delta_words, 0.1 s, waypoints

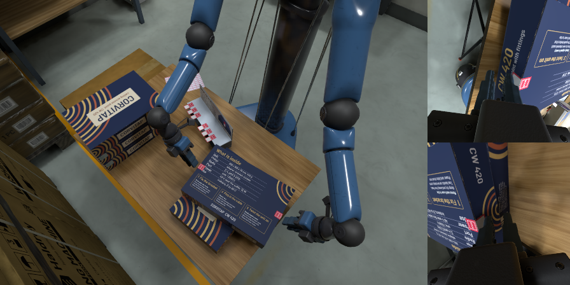R -92 922 448, 45 83 -33, -70 56 45, 16. L 242 922 219, -47 83 29, -68 -55 48, 16. Base. Camera 1694, -1 86 50, 100 1 0

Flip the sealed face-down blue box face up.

R left 1 up 1 away 3 tipnear 10 ccw 1 tipleft 2 L right 3 up 3 away 1 tipnear 4 cw 1 tipleft 6 B500500500
